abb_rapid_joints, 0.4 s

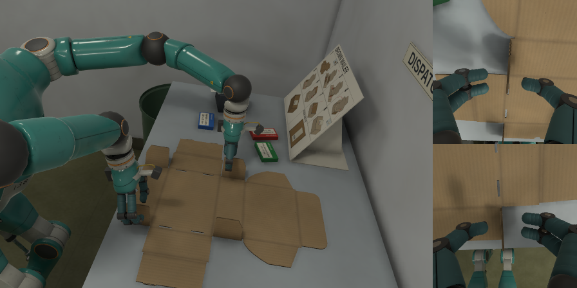R joints 150 63 -112 126 -88 63 0, 470 -108 857, 28 0 -96, 0 -100 0, 46, tips 0 -32 130, 12 31 131, -12 31 131. L joints 125 46 -87 60 -79 86 -50, 665 137 857, 5 0 -100, 1 -100 0, 45, tips 0 32 130, 12 -31 131, -12 -30 130. Torso joints 336. Base. Camera 636 -742 1537, -1 81 -58, 99 10 12
T_ROB_R: MoveAbsJ [149.8,63.2,-111.8,125.7,-88.2,62.9,0.0], vmax, fine, tool0;
T_ROB_R: g_MoveTo 45.6;
T_ROB_R: Set_thumb [0.0,-32.0,129.8];
T_ROB_R: Set_index [11.5,30.8,130.7];
T_ROB_R: Set_middle [-11.5,30.5,130.5];
T_ROB_L: MoveAbsJ [125.4,46.4,-86.8,59.7,-78.7,86.1,-49.5], vmax, fine, tool0;
T_ROB_L: g_MoveTo 45.4;
T_ROB_L: Set_thumb [0.0,31.9,129.8];
T_ROB_L: Set_index [11.5,-30.8,130.9];
T_ROB_L: Set_middle [-11.5,-30.4,130.4];
Set_torso [336.4];
Set_base [0.0,0.0,0.0];

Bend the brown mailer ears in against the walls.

T_ROB_R: MoveAbsJ [149.0,62.7,-112.0,125.3,-89.0,62.5,0.3], vmax, fine, tool0;
T_ROB_R: g_MoveTo 39.8;
T_ROB_R: Set_thumb [0.0,-29.5,129.8];
T_ROB_R: Set_index [11.5,26.3,130.7];
T_ROB_R: Set_middle [-11.5,26.0,130.5];
T_ROB_L: MoveAbsJ [124.9,46.2,-86.8,59.6,-78.9,85.6,-49.6], vmax, fine, tool0;
T_ROB_L: g_MoveTo 35.7;
T_ROB_L: Set_thumb [0.0,25.4,129.8];
T_ROB_L: Set_index [11.5,-25.8,131.0];
T_ROB_L: Set_middle [-11.5,-25.9,130.4];
Set_base [-0.1,-0.1,0.0];
